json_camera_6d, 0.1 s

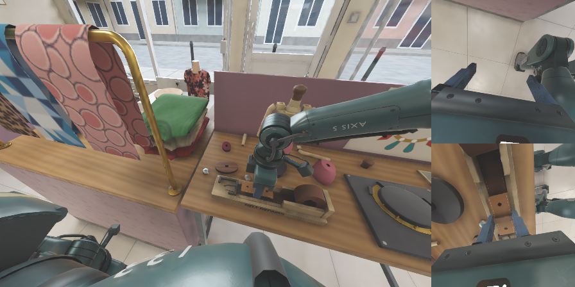R 127 133 436, 0 76 65, -26 63 -73, 37. L -310 416 457, 0 76 64, 97 17 -20, 110. Base. Camera 1220, 0 -76 -65
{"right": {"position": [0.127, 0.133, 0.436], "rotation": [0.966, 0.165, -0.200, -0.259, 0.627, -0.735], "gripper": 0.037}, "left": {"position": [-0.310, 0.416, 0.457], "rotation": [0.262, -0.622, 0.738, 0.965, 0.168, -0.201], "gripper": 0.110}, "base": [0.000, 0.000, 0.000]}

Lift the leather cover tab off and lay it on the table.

{"right": {"position": [0.127, 0.132, 0.435], "rotation": [0.966, 0.165, -0.200, -0.260, 0.626, -0.735], "gripper": 0.020}, "left": {"position": [-0.310, 0.416, 0.457], "rotation": [0.262, -0.622, 0.738, 0.965, 0.168, -0.201], "gripper": 0.110}, "base": [0.000, 0.000, 0.000]}
